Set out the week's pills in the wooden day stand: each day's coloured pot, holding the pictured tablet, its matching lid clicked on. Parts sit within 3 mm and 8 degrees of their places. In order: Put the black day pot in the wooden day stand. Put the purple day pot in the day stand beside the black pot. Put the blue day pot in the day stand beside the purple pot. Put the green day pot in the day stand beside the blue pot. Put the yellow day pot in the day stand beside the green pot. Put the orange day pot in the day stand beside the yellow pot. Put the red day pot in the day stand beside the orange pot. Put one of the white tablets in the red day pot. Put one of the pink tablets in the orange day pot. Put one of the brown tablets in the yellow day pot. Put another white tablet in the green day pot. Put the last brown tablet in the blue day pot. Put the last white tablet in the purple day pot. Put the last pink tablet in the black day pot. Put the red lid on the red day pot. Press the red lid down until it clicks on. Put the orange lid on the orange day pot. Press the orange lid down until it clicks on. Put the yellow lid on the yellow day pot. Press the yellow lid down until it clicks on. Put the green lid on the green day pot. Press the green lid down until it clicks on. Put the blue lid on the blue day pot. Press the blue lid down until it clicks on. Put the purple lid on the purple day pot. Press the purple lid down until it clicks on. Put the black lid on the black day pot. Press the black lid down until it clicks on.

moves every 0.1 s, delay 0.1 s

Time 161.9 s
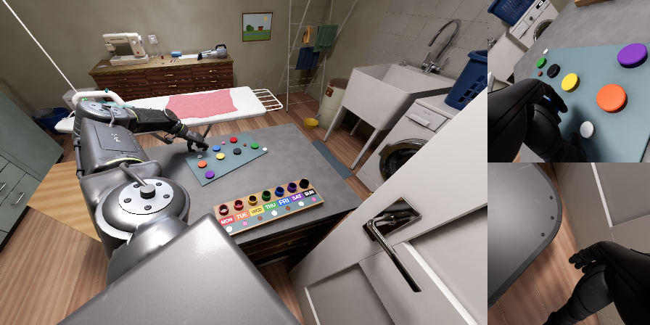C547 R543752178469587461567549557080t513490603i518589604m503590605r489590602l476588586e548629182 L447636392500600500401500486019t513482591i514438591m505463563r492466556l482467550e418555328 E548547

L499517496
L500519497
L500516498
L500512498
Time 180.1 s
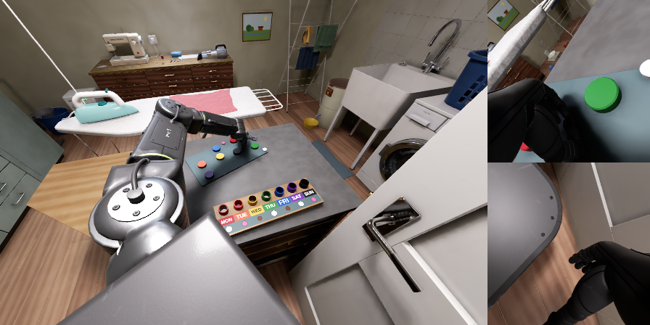C547 R543752178469587461567549557080t513490603i518589604m503590605r489590602l476588586e547629182 L502644414500600500480500402007t515475590i515449591m505464560r492466554l482467549e451562344 E548547

L500495499m500500497l501500498
L500490498500501500500i501504499r500500498
L502480494500503500500m500500497r500499498l500500498
L505470487500506500500
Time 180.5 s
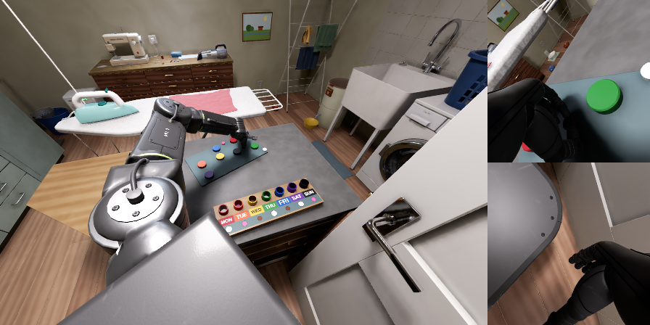C547 R543752178469587461567549557080t513490603i518589604m503590605r489590602l476588586e547629182 L502642413500600500478500402006t514475590i515449592m505464557r492466551l482467547e449561344 E548547

L511464474500509500500i500503499l500499499
L517464461500512500500
L522472448500515500500t501498500m500500501e476488492
L525482441500517500500t501498499
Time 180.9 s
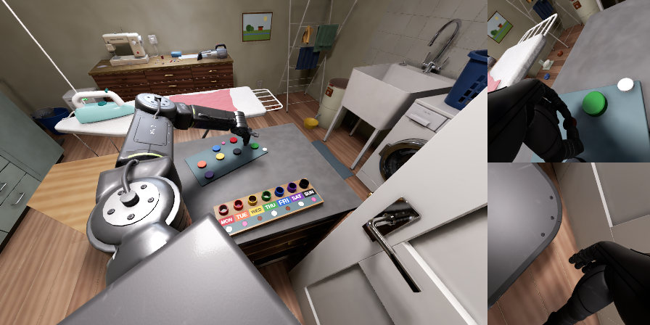C547 R543752178469587461567549557080t513490603i518589604m503590605r489590602l476588586e547629182 L507630402500600501466501406006t515475590i515449592m505464556r492466550l482466546e441556341 E548547

L527492436499519500500t501497499
L528497435499520500500i501504498m500499500
L528499434499521500500t500497499m500499499
L529499434499521500500r500499499l500500499
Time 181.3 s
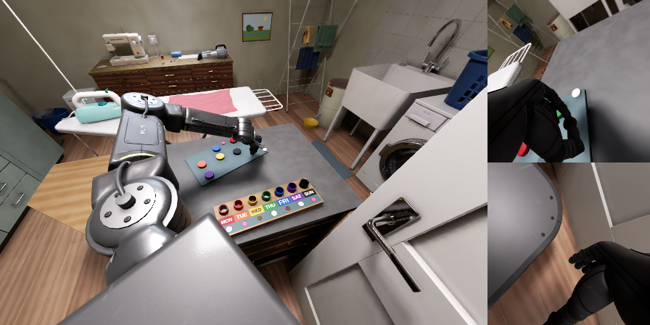C547 R543752178469587461567549557080t513490603i518589604m503590605r489590602l476588586e547629182 L516628380500600501445501416006t515475590i515449592m505463557r492466550l482466546e437556340 E548547

L528500433499521500500
L528500433499520500500e509499504
Re503500498 L528500434499519500500
L527500435499517500500
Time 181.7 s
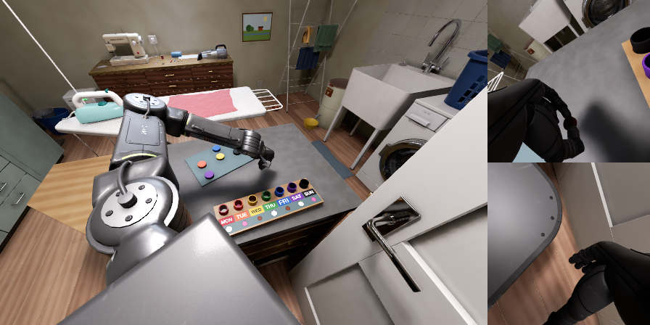C547 R543752178469587461566549557080t513490603i518589604m503590605r489590602l476588586e547629182 L526628358500600501427500432006t515475590i515449592m505463556r492465550l482466545e439556341 E548547

L524500441499514500500
L521500450499511500500
L515499463499508500500
L510500474499505500500
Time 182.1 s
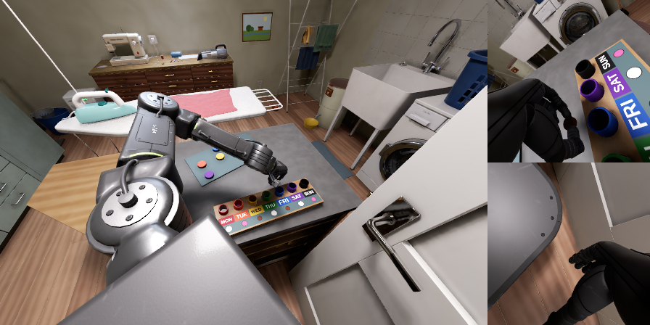C547 R543752178469587461567549557080t513490603i518589604m503590605r489590602l476588586e547629182 L534628339499600500417500444006t515475590i515449592m505463556r492465549l482466545e446557344 E548547

L506499485t500498499i500503499
Ll500500501
Lm500500501r499501501
hold
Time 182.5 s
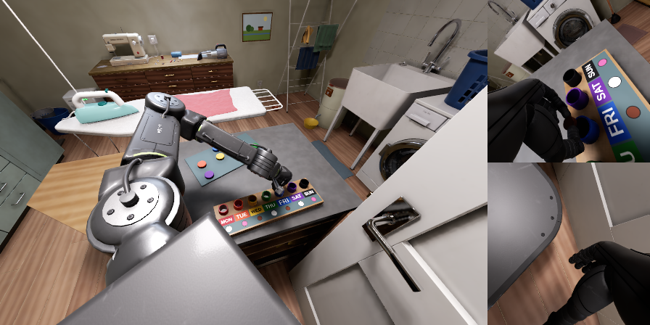C547 R543752178469587461567549557080t513490603i518589604m503590605r489590602l476588586e547629182 L535628337499600500417499445006t515475590i515449592m505463556r492465550l482466546e448557344 E548547

hold
L500505500
L500511500e505501501
L500513500
L500511499
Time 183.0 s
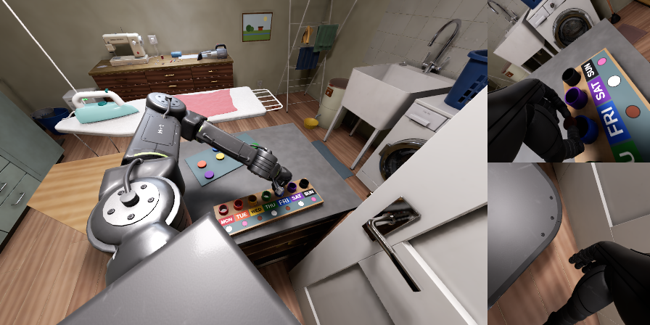C547 R543752178469587461567549557080t513490603i518589604m503590605r489590602l476588586e547629182 L536630337500600500417499445006t515475590i515449592m505463557r491466550l482466546e449558344 E548547

L500508499
L500505499i501502499
Lt500499500i500501500
Lt500501500i500499500
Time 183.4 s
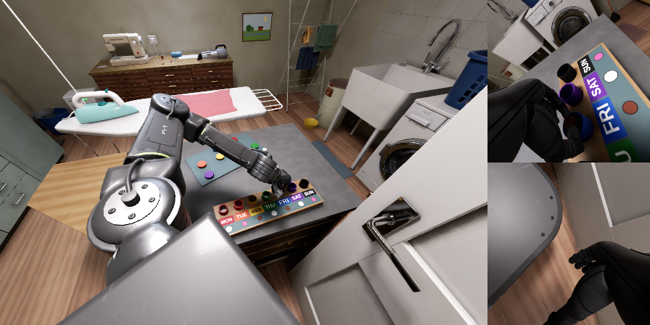C547 R543752178469587461566549557080t513490603i518589604m503590605r489590602l476588586e547629182 L536633337500600500417499445007t515475590i515449592m505463557r491466550l482466546e450559345 E548547

Lt500502500
Lt500502500i500498500
Lt500503500i500497500
Lt499503500i499496500
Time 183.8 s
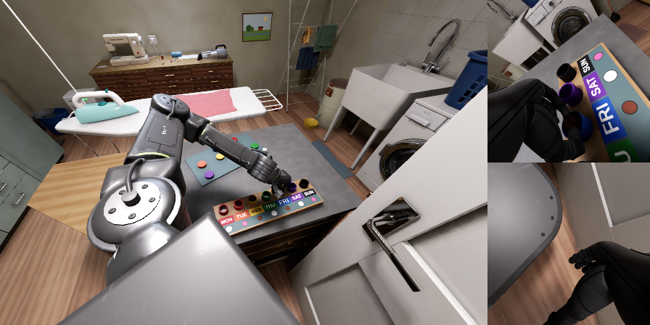C547 R543752178469587461566549557080t513490603i518589604m503590605r489590602l476588586e547629182 L536633337500600500417499445009t515477590i515448592m505463557r491466550l482466546e450559345 E548547

Lt500502500i499496500
hold
hold
hold
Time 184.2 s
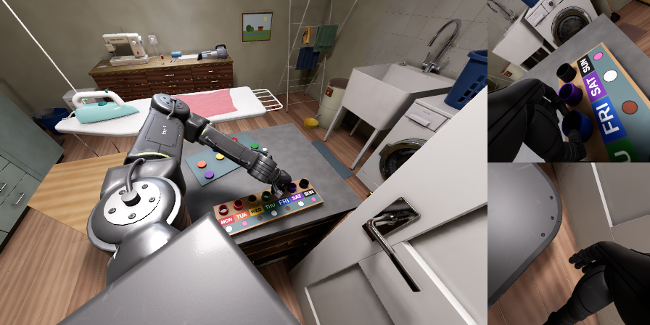C547 R543752178469587461567549557080t513490603i518589604m503590605r489590602l476588586e547629182 L536633337500600500417499445014t515479590i514444592m505463557r491466550l482466546e450559345 E548547

L500496499t499503500i499494500m500500501r500500501l500500501
L500491501t498509500i498487499m500501503r500501502
L503485507t497509501i498487500m500501504r500501504l500500501
L506481516t498507500i499493500m500500504l500500501
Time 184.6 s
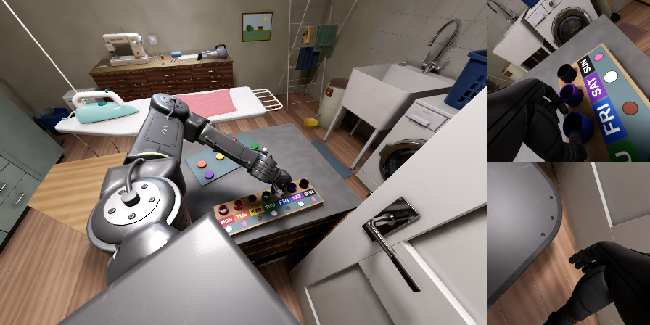C547 R543752178469587461566549557080t513490603i518589604m503590605r489590602l476588586e547629182 L536632337499600500417499445023t514485591i513435591m505463559r491466552l481466547e449558344 E548547

L510483528t500503500i500499500l500500501
L514488537r500500501l500500501
L515493538r500500501l500500501
L513497535501500499500
